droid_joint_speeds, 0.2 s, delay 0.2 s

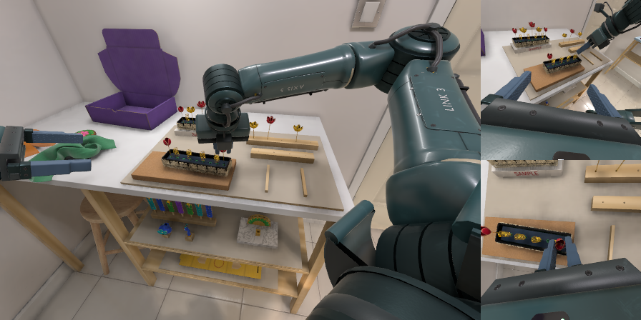R joints 125 53 -117 120 -101 81 94, 472 -257 904, 44 -21 -87, -46 -89 -2, 18. L joints 57 20 -25 85 -86 82 -41, 538 28 972, 7 -92 -38, -100 -7 0, 110. Torso joints 242. Base. Head -35 37. Camera 100 -50 1184, 65 -46 -60, -58 -82 0

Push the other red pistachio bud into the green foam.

[0.01, 0.02, 0.00, 0.01, 0.01, 0.01, -0.01, 0.85, 0.00, 0.00, 0.00, 0.00, 0.00, 0.00, 0.00, 0.00, 0.000, 0.000, 0.000, 0.00, 0.00, 0.00]
